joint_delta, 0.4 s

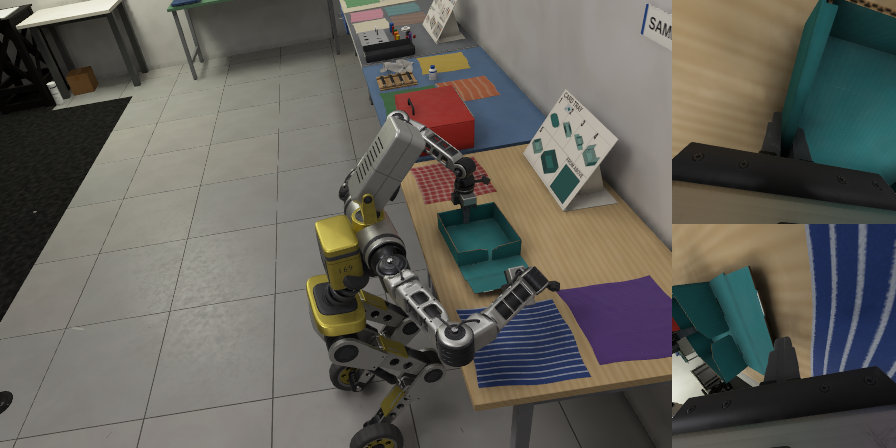R joints 100 83 -99 111 -55 71 28, 380 -268 831, 5 62 -78, -7 -78 -62, 0. L joints 126 31 -126 107 -62 66 55, 416 126 822, 0 -5 -100, -9 -99 5, 9. Torso joints 228. Base. Camera -216 -1299 2006, 9 80 -59, 96 -23 -15

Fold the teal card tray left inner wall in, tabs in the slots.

R485491492513486470508500 L489519509501499495489491 B500500500
